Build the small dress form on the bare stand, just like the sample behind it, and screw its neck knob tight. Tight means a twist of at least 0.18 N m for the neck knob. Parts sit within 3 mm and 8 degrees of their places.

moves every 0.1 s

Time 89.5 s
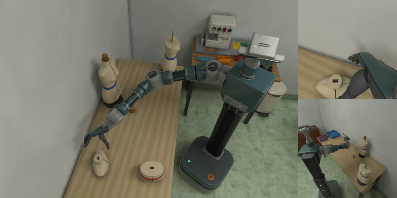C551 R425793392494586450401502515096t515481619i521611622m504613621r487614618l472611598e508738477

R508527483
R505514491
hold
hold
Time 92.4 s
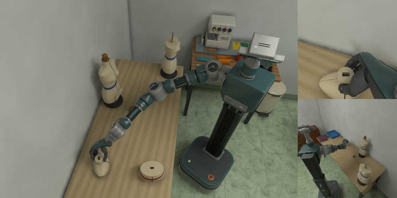C551 R426810384492587451401500516046t515513624i521573625m504575625r487569622l472571609e512747462

Rt501523496i499486497m500492498r500497500l500497500
Rt501523496
hold
hold
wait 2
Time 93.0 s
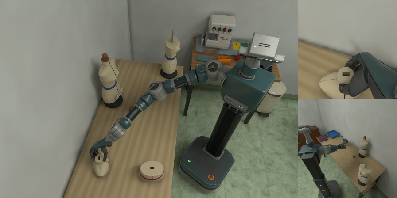C551 R426809384492587451401499516045t515513624i521572625m504574625r487568622l472568609e512747462

R503485501
R504470501500499500500
R507454503499496500500r500497499e491481522
R513448505500492500500
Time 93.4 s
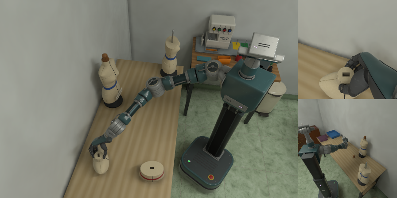C551 R427798384493587451401500513045t515513624i521572625m504574625r487567622l472568609e510743467

R518445508500488500500
R522445509500485500500
R523445511500484500500
R524444511500484500500
